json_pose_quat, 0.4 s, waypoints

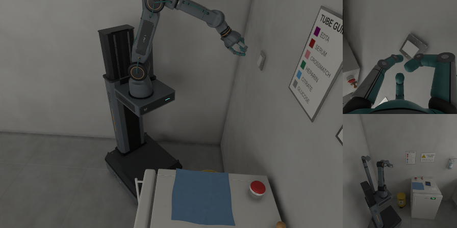R 486 414 1229, 51 50 -70, 52 47 71, 10, tips 0 1 146, 16 9 108, -16 9 108. Camera 1100 -665 1713, -59 53 -62, 66 75 2
{"arm": {"position": [0.486, 0.414, 1.229], "rotation": [0.144, 0.369, 0.845, 0.359], "gripper": 0.010, "thumb": [0.000, 0.001, 0.146], "index": [0.016, 0.009, 0.108], "middle": [-0.016, 0.009, 0.108]}}

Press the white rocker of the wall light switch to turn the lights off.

{"arm": {"position": [0.457, 0.385, 1.233], "rotation": [0.143, 0.370, 0.846, 0.355], "gripper": 0.009, "thumb": [0.000, 0.000, 0.147], "index": [0.017, 0.010, 0.108], "middle": [-0.017, 0.010, 0.108]}}
